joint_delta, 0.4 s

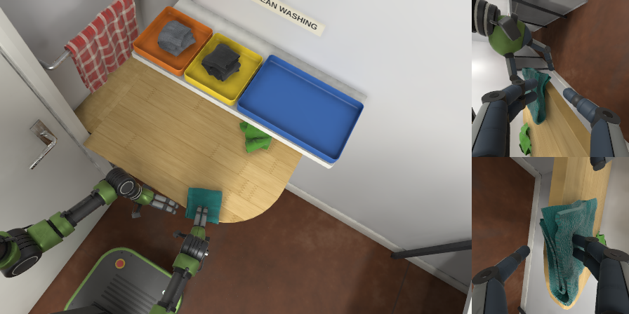R joints -8 -15 96 3 -68 -15, 474 -135 -6, 74 30 -60, 56 23 80, 65, tips 0 -41 146, 12 41 147, -12 41 147. L joints -15 -6 89 21 -73 -68, 437 -23 24, 19 -86 -47, -10 46 -88, 39, tips 0 29 145, 12 -28 147, -12 -28 147. Torso joints 708. Base. Camera 256 -249 1284, 36 9 -93, 50 -86 11

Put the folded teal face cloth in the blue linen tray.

R469483509487518560498t500499500i500498501m500498500 L500500500500500500501t500500500i500500500m500500500
